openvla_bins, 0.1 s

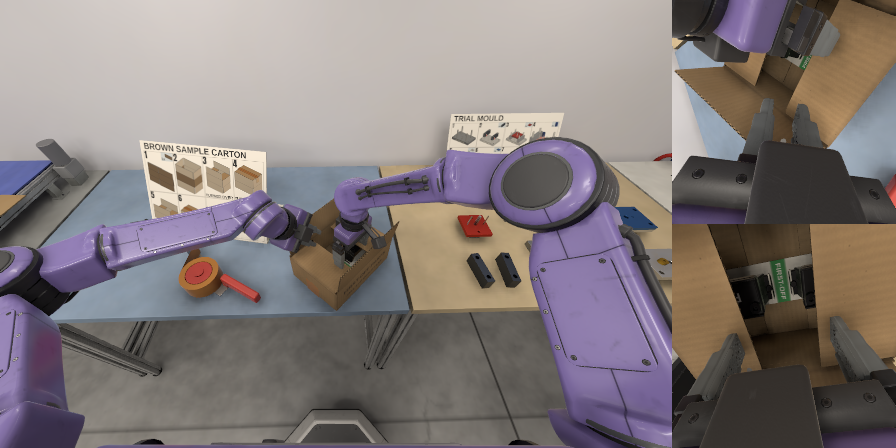R 43 76 707, 0 66 75, 66 -57 49, 93. L -61 32 652, 40 23 89, -37 92 -8, 23. Base. Head 0 49. Camera 693, 0 -66 -75

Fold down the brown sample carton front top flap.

128 128 128 128 128 128 254 124 122 123 113 119 109 46 128 128 128 128 128
